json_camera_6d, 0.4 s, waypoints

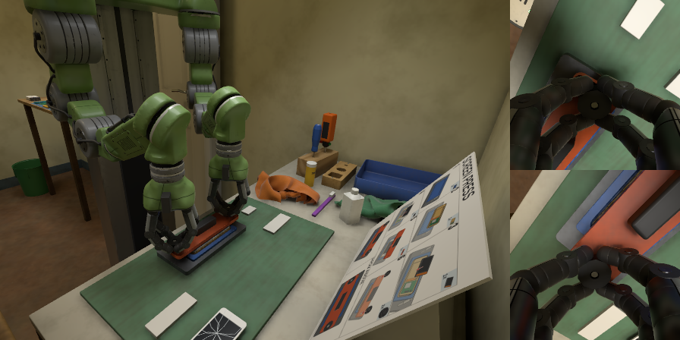R -166 148 558, -4 91 40, 99 -2 15, 3, tips 19 -9 145, 18 10 145, -18 7 144, -18 -9 145. L -67 98 687, -4 92 40, 100 7 -5, 3, tips 19 9 144, 18 -10 144, -18 -6 144, -18 6 143. Base. Camera 430, 4 -92 -40
{"right": {"position": [-0.166, 0.148, 0.558], "rotation": [-0.146, -0.403, 0.903, 0.988, -0.021, 0.151], "gripper": 0.003, "thumb": [0.019, -0.009, 0.145], "index": [0.018, 0.010, 0.145], "middle": [-0.018, 0.007, 0.144], "ring": [-0.018, -0.009, 0.145]}, "left": {"position": [-0.067, 0.098, 0.687], "rotation": [0.076, -0.393, 0.917, 0.996, 0.070, -0.053], "gripper": 0.003, "thumb": [0.019, 0.009, 0.144], "index": [0.018, -0.010, 0.144], "middle": [-0.018, -0.006, 0.144], "ring": [-0.018, 0.006, 0.143]}, "base": [0.000, 0.000, 0.000]}

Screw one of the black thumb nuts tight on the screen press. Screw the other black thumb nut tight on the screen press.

{"right": {"position": [-0.166, 0.148, 0.558], "rotation": [0.647, -0.284, 0.707, 0.761, 0.290, -0.580], "gripper": 0.000, "thumb": [0.018, 0.000, 0.141], "index": [0.018, -0.007, 0.138], "middle": [-0.018, -0.006, 0.138], "ring": [-0.018, 0.006, 0.138]}, "left": {"position": [-0.067, 0.097, 0.688], "rotation": [0.801, -0.207, 0.562, 0.597, 0.340, -0.726], "gripper": 0.000, "thumb": [0.018, -0.007, 0.136], "index": [0.019, 0.016, 0.130], "middle": [-0.017, 0.014, 0.132], "ring": [-0.017, -0.015, 0.131]}, "base": [0.000, 0.000, 0.000]}
